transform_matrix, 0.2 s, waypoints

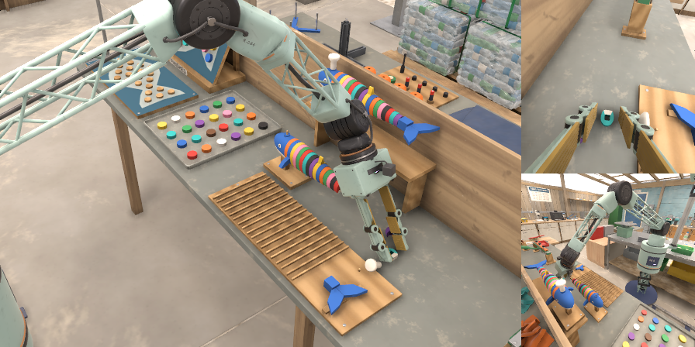R 647 -808 24, -24 -52 -82, -91 42 0, 49. Base. Camera -339 -918 1027, 70 33 -63, 43 -90 0
matrix: -0.343 -0.908 -0.240 0.647 -0.743 0.419 -0.521 -0.808 0.574 -0.001 -0.819 0.024; gripper: 0.049
base: 0.000 0.000 0.000

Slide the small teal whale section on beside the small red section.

matrix: -0.344 -0.908 -0.240 0.647 -0.744 0.419 -0.520 -0.808 0.573 -0.001 -0.820 0.025; gripper: 0.010
